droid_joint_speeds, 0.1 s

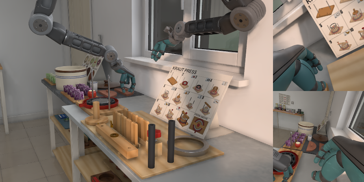R joints 0 41 -39 113 41 -32 17, 399 -67 312, -3 45 -89, 87 45 20, 20, tips 15 29 124, 23 64 125, 6 64 126, -10 40 66. L joints 10 34 -64 93 10 -35 24, 352 76 142, -2 3 -100, -75 66 4, 27, tips 15 -26 124, 23 -69 126, 6 -68 125, -10 -40 66. Torso joints 761. Base. Camera -1046 -228 466, 96 17 -22, 18 -98 0

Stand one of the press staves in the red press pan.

[0.00, 0.00, 0.00, 0.00, 0.00, 0.00, 0.00, 0.79, 0.000, 0.000, 0.000, 0.000, 0.000, 0.000, 0.000, 0.000, 0.000, 0.000, 0.000, 0.000, -0.46, -0.02, 0.02, 0.32, -0.54, -0.09, 0.15, 0.71, 0.000, 0.000, 0.000, 0.000, 0.000, 0.000, 0.000, 0.000, 0.000, 0.000, 0.000, 0.000, 0.000, 0.000, 0.000, 0.00]
